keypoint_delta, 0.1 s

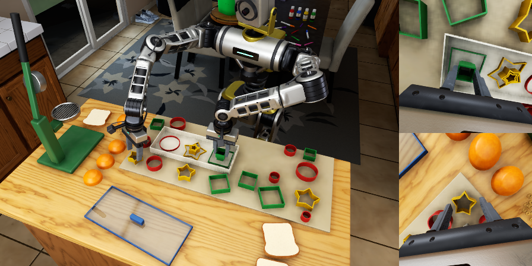R -262 857 781, -14 98 -11, -63 0 77, 64. L 80 852 778, 1 100 0, -93 1 36, 35. Base. Camera 1843, 0 69 72, 100 1 0

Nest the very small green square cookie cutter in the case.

R500508500 L500510500509500496491500504 B500500500
